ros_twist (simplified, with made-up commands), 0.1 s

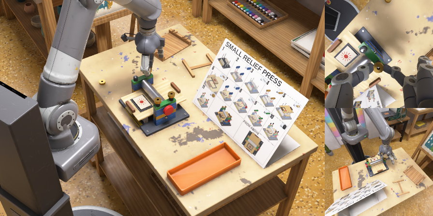R 558 15 147, 0 0 -100, 92 40 0, 20, tips 0 -24 175, 30 106 172, 0 19 177, -30 95 176. Base. Camera -530 -834 1305, 57 41 -71, 58 -81 0

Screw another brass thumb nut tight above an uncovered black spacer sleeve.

twist: {linear: {x: 0.000, y: 0.000, z: 0.000}, angular: {x: 0.01, y: 0.01, z: -1.97}}
gripper: {position: 0.005}
thumb: {thumb_x: 0.000, thumb_y: 0.000, thumb_z: 0.000}
index: {index_x: 0.000, index_y: 0.000, index_z: 0.000}
middle: {middle_x: 0.000, middle_y: 0.000, middle_z: 0.000}
ring: {ring_x: 0.000, ring_y: 0.000, ring_z: 0.000}
cmd_vel: {linear: {x: 0.000, y: 0.000}, angular: {z: 0.00}}
